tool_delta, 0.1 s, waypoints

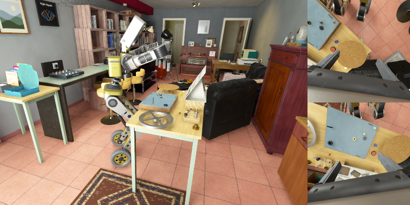R 116 268 1477, 0 100 0, -22 0 98, 110. L 53 291 1774, 0 100 0, -22 0 97, 110. Base. Camera 581, 1 37 93, 100 -2 0

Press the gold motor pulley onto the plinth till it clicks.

R500499500 L500499500 B514499390
